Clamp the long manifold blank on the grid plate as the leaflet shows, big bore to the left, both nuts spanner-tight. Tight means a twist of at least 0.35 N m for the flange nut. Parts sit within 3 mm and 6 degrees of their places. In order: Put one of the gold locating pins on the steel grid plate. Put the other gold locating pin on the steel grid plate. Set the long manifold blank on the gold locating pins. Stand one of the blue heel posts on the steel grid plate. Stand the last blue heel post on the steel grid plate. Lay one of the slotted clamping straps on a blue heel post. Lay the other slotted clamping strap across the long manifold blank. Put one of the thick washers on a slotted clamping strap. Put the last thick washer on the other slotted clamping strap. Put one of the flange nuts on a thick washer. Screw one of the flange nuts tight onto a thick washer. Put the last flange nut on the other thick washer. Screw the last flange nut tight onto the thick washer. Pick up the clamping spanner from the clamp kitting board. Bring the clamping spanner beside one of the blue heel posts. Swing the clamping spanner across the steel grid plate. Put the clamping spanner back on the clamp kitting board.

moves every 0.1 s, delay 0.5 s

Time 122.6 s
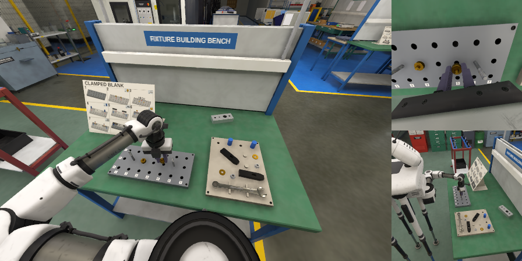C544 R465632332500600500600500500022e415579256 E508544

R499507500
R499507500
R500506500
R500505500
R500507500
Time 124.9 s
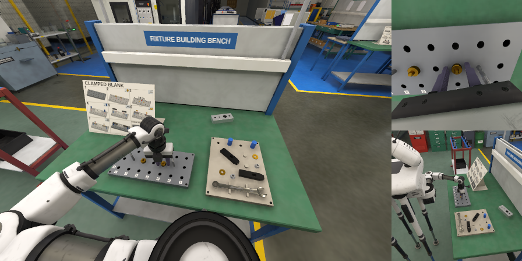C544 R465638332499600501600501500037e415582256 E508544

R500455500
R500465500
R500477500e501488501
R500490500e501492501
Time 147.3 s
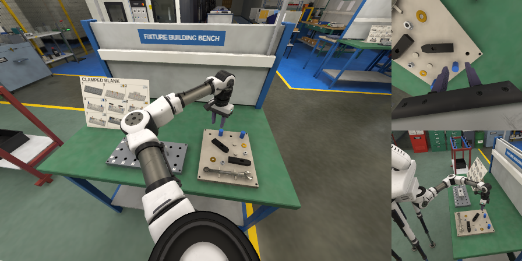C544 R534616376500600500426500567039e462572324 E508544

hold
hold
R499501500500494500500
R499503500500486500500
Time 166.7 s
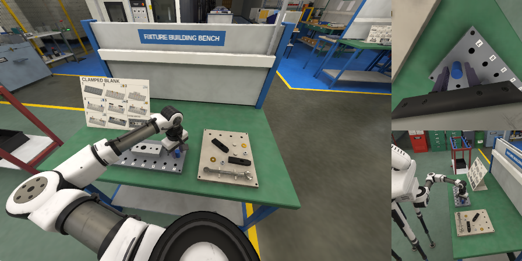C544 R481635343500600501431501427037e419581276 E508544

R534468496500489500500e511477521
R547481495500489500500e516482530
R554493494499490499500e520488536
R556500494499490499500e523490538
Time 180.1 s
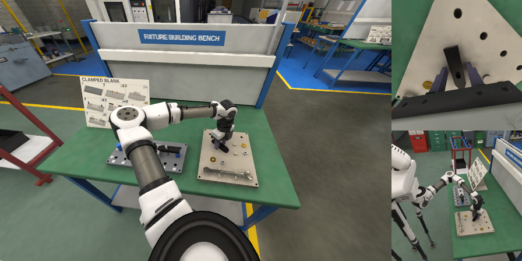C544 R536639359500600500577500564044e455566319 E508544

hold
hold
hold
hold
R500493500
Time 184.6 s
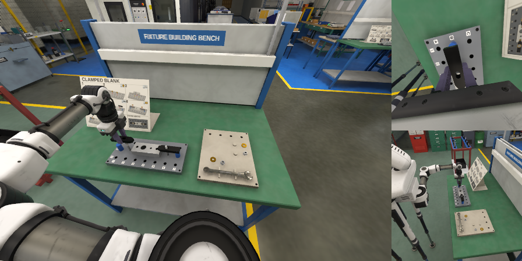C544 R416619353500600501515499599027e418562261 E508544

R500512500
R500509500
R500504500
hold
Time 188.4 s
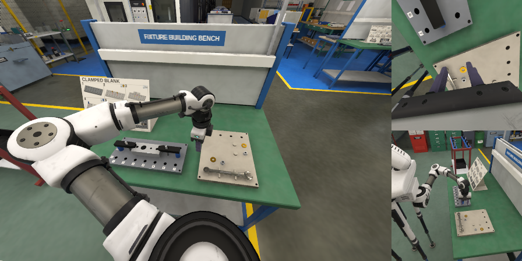C544 R511615340500600501530499595044e433553293 E508544

R500511500e498506501
R500504500e499502500
hold
hold
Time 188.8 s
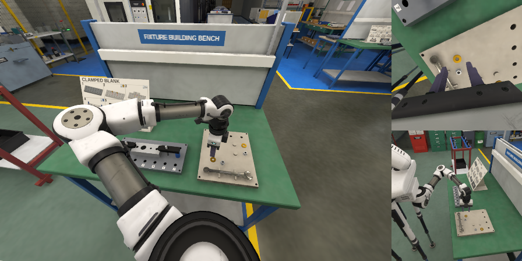C544 R524624338500600501531499595044e440555303 E508544

R499506500
R499513500
R500519500499500499500
R500521500
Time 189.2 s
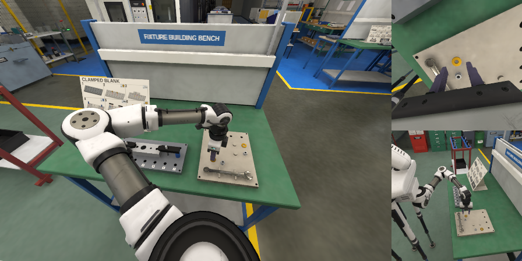C544 R524630338500600501531499595044e441558305 E508544

R500518500
R500512500
hold
R500502500
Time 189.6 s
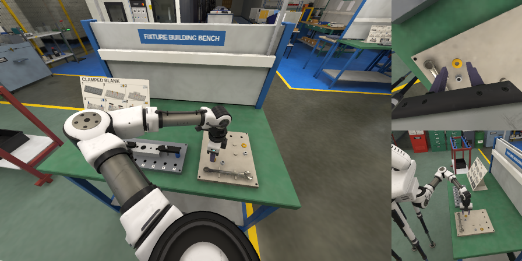C544 R524633338500600501531499595044e441559305 E508544

R500501500500500500460
R500501500500500500460
R500501500500500500460
hold
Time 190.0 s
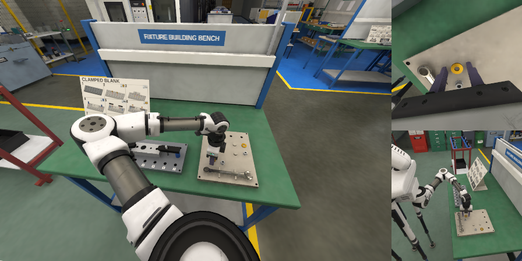C544 R524639338501600500531500595044e440563306 E508544

R500501500500500500460
R500501500500500500472
hold
hold
hold
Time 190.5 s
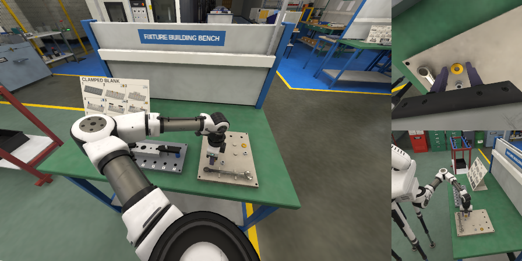C544 R524639338501600500531500595035e440563306 E508544

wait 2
R500494500
R500486500e502490498
R500474500e500484495
R499465500e499483493
R493457501e496480487
R484455502
R469464504
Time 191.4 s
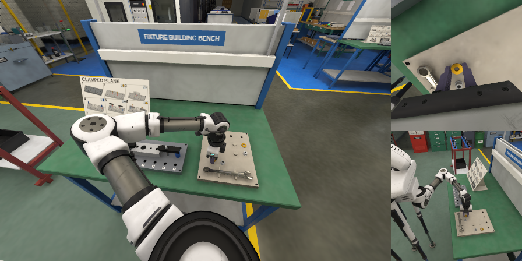C544 R524639338501600500531500595026e440563306 E508544

R455479506
R447492507e475504464
R446498507e477505464
R446500506500500501500e480506466
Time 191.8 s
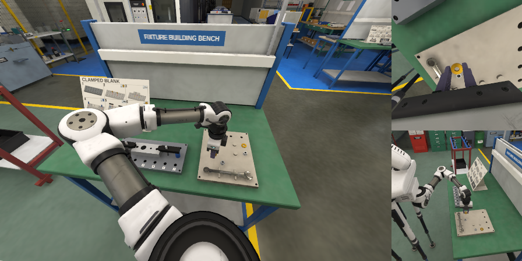C544 R523626338501600500531499595026e440556303 E508544

R446501506e482507467
R445501506
R445500507
R445500507
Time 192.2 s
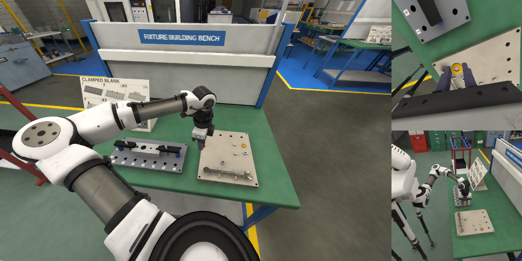C544 R507615340501600500531499595026e431554290 E508544

R444500507e491505475
R445501507e493503478
R445500506e495504482
R445501506e495507484
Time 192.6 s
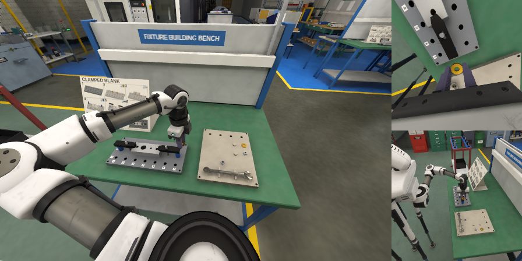C544 R485615343500600500531500595026e423557276 E508544

R445501507e496507488
R445500508e498503493
R445500508
R448500507
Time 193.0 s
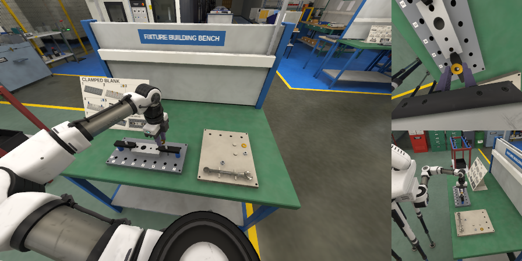C544 R462615346500600500531500595026e419561266 E508544

R455502506
R468506505
R481508503e500501502
R493506501e500499499
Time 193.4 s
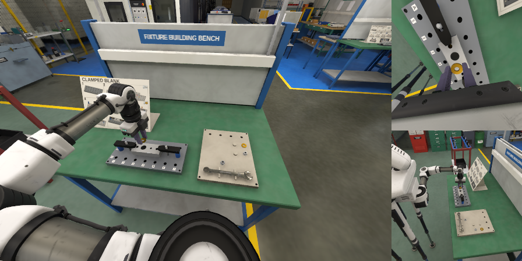C544 R439615349500600500531500595026e417563261 E508544

hold
R500500500
hold
R500500500
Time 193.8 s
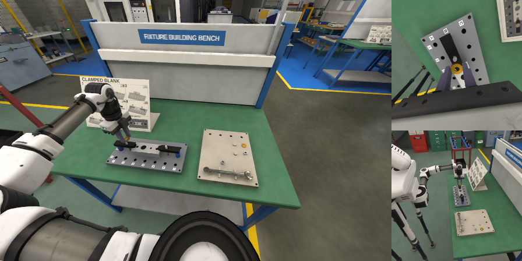C544 R421616352500600500531500595026e417566262 E508544

R500502500
R500505500
R500506500
R500506500
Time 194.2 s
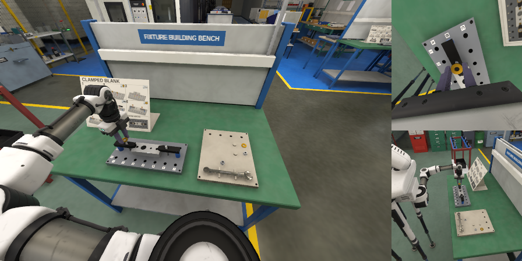C544 R419618352500600500531500595026e417566262 E508544

R500506500501500501500
R500507500
R500508500500500500500
R500508500
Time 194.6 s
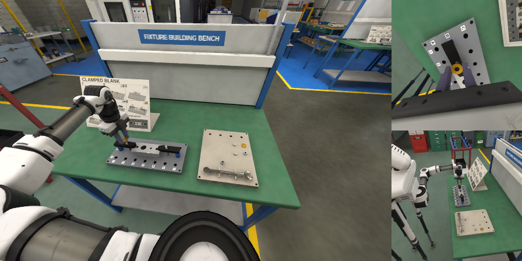C544 R419619352500600500531500595026e417566262 E508544

R500506501
R500504500
hold
hold
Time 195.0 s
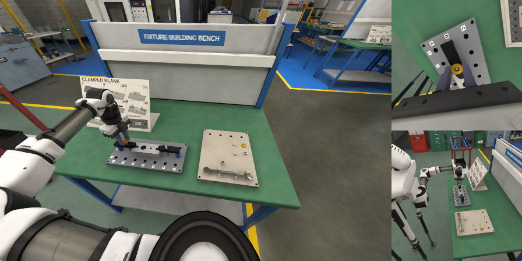C544 R419621352499600501531499595026e416568261 E508544

hold
R500500500500500500515
hold
hold
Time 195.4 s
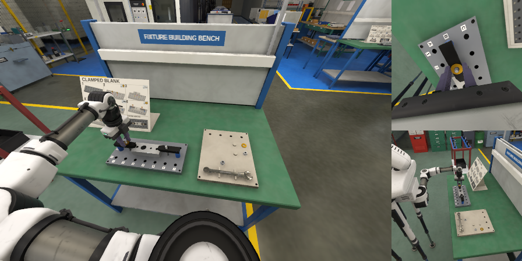C544 R419624353499600501531500595026e416569261 E508544

hold
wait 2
R500499500
R500493500
R502485500500500500503
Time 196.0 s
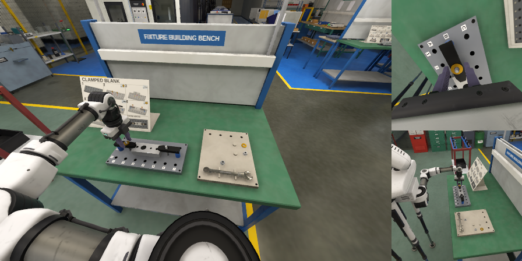C544 R419624352499600501531500595041e416569261 E508544

R514479501
R528479502e503486503
R544486502e504486507
R554494502e504490510
R559499503e504495514
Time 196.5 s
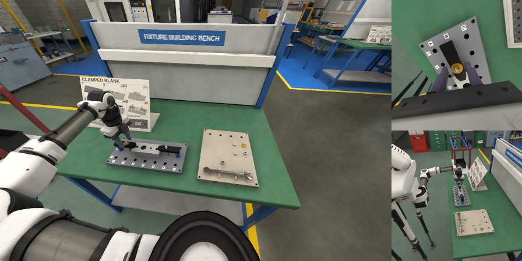C544 R419622352499600501531500595041e416569261 E508544

R559500503e505495517
R559500503e506496520
R559500504e508496524
R558499504e510495527
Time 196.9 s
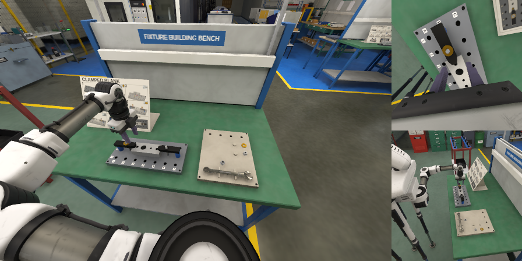C544 R432615353499600501531500595044e417564263 E508544

R558500504e512494529
R558500504e514494531
R559500504e517495534
R558499504e520494535
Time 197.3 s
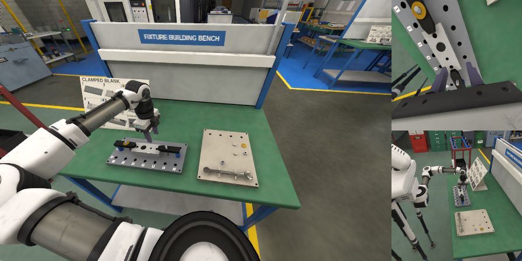C544 R456615354499600501531500595044e419562269 E508544

R558499504e522495535
R558500504500500499500e524495535
R558500504
R558500505
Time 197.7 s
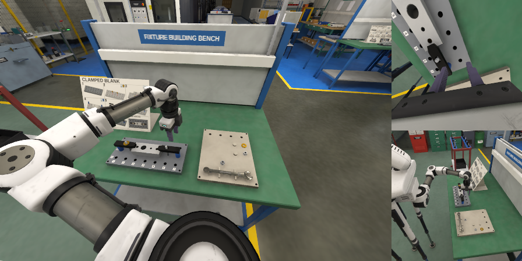C544 R480615355499600501531500595044e424559281 E508544

R558500504
R558500504e537496534
R558500504e540495532
R558500504e542496530
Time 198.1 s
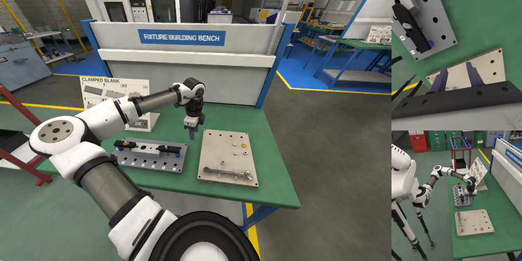C544 R504615356500600501531500595044e434557296 E508544

R559500503e544499529
R559500503e548499527
R558500503e547500523
R552506502e543504519
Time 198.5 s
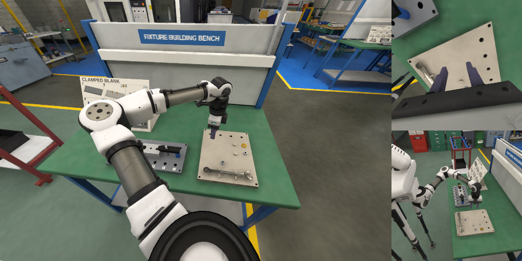C544 R528615358500600500531500595044e447556310 E508544

R543514502e537508516
R528524501e524512511
R515530501e514514508
R505528500
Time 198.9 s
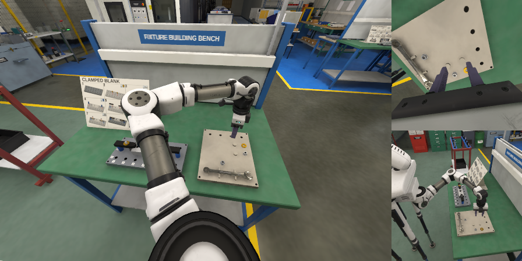C544 R552615359500600500531500595044e466555322 E508544

R501521500
R499512500
R500504500
hold
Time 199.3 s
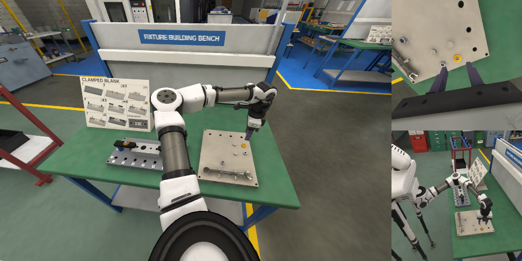C544 R568622359500600500531500595044e482557329 E508544

R500500500
R500501500
R499507500
R499513500
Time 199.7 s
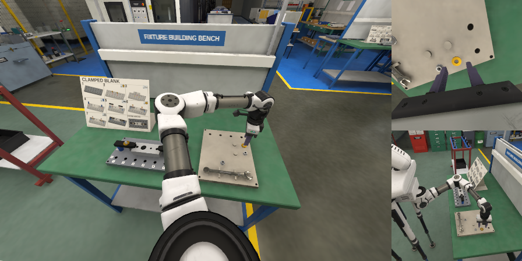C544 R569629359500600501531499595044e483562330 E508544

R499519500
R499521500
R499518500
R500512500
R500506500e501499500
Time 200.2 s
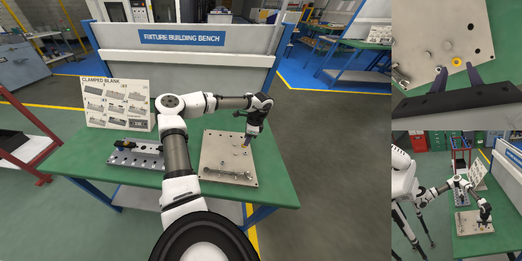C544 R568631359500600501531499595044e482563331 E508544

hold
hold
R500502500500500501460
R500502500500500500460
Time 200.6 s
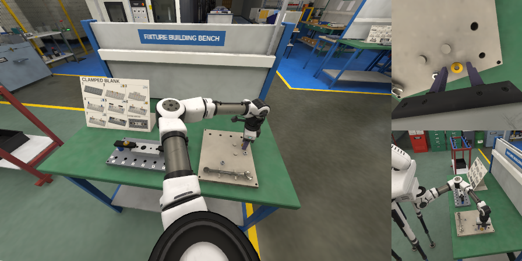C544 R568639359500600500531499595044e482567331 E508544

R500502500500500500460
hold
R500502500500500500460
hold
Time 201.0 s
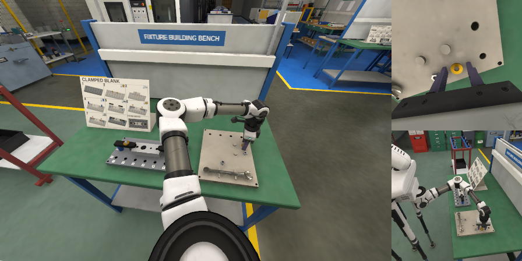C544 R568639359500600501531499595044e483567331 E508544

hold
hold
hold
hold
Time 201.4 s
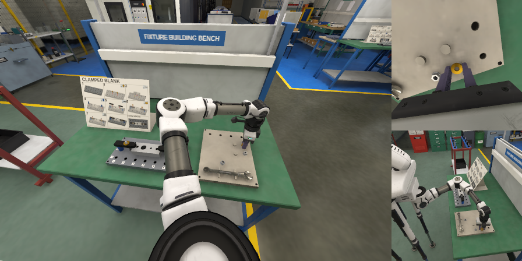C544 R568639359500600501531499595025e483567331 E508544

R500494500
R500486500
R500472500
R498462500
R491454499e492475492
R481454498e483474488
R465466495e469480484
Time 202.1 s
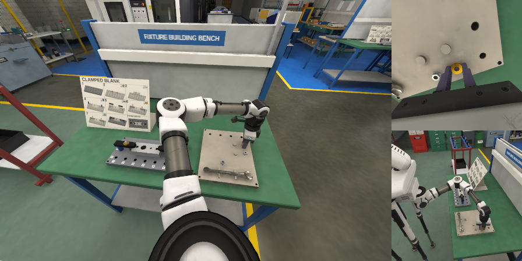C544 R568638359500600501531499595025e483566331 E508544

R451482493e457490480
R443494492e451496476
R443498491e451499473
R443500491e453501471
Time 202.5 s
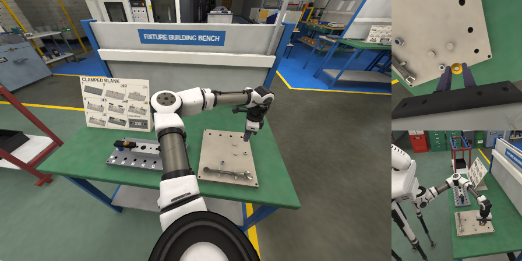C544 R566622359500600501531499595025e481560329 E508544

R443500491e455502468
R442501491e458501465
R443500490
R443500490
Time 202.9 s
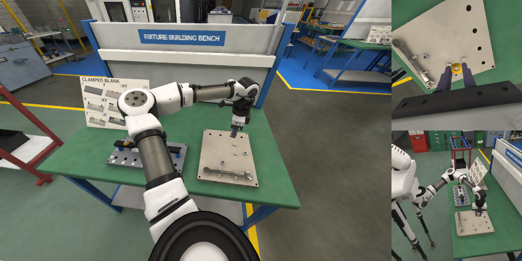C544 R546615357501600501531499595025e465554321 E508544

R443500491
R443501491e469503458
R444501490
R444500490
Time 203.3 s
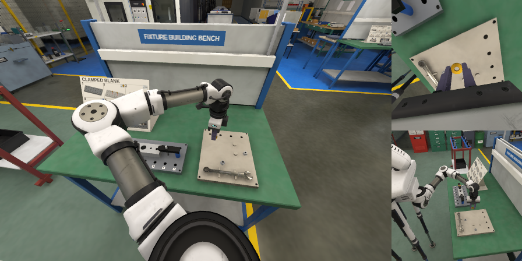C544 R522615353500600501531499595025e446555308 E508544

R444500491
R446501492e483506462
R452503492e487505467
R466506494e492503477
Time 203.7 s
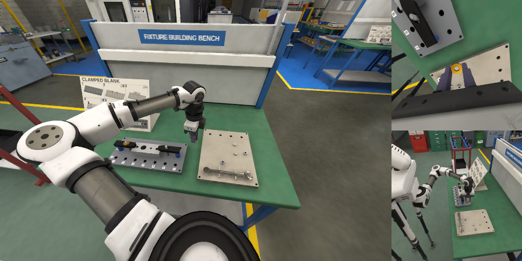C544 R499615349500600501531499595025e431557292 E508544

R480508497e495505487
R491506499
hold
R500500500
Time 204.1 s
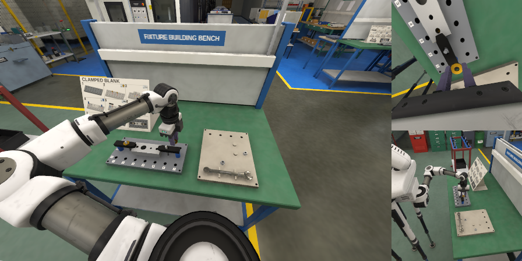C544 R476615346500600501531499595025e422560275 E508544

hold
hold
R500502500
R500504500
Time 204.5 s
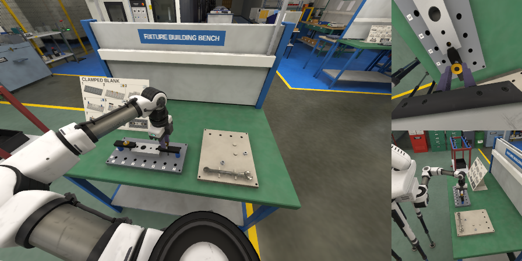C544 R469618345500600501531500595025e419562268 E508544

R500506500
R500506501
R500506501
R500506500
R500507499
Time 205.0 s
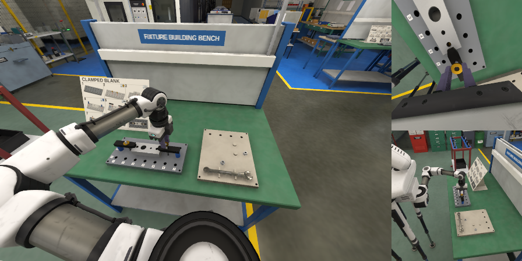C544 R469618345500600500531500595025e419562268 E508544

R500508500
R500508500
R500505500
hold
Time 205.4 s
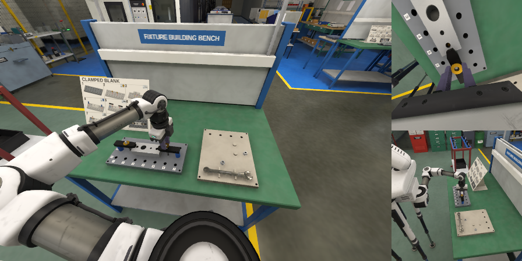C544 R469621345500600500531500595025e419563269 E508544

hold
hold
R501500500500500500517
hold
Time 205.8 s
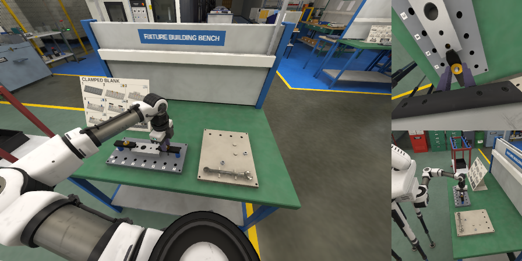C544 R469624345500600500531500595025e419565269 E508544

hold
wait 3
R499496500
R499489500
R507482499500505500491
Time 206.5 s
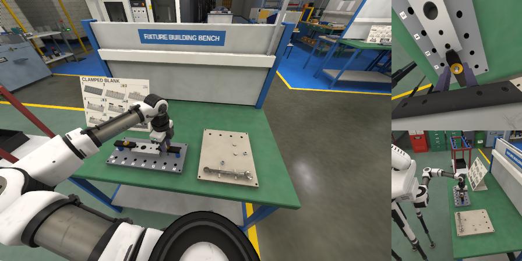C544 R469624345500600500531500595037e419565269 E508544

R520479497500513500500e506488510
R536482494500519500500e507488515
R548490492500522500500
R556497491500524500500
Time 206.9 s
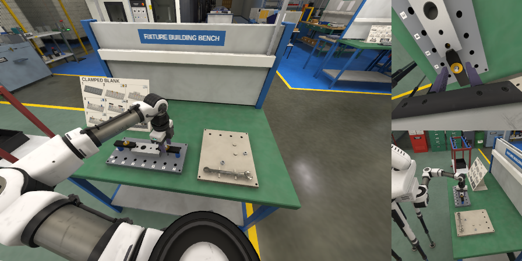C544 R469623345500600500531500595042e419565269 E508544

R558500490499524500500
R557499490499523499500e518497536
R557499490500523499500e521496537
R557500491500523499500e525497540
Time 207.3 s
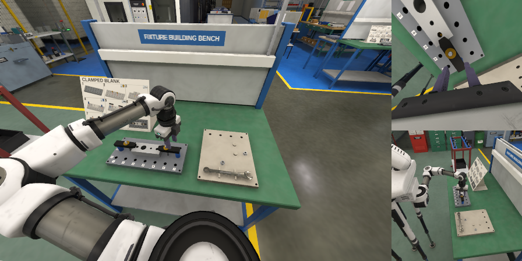C544 R479616343500600501549499587033e420561272 E508544

R558500490500523499500e529499542
R555503491500523500500e531500541
R552508491500523500500e533503539
R541516493500518500500e527507531
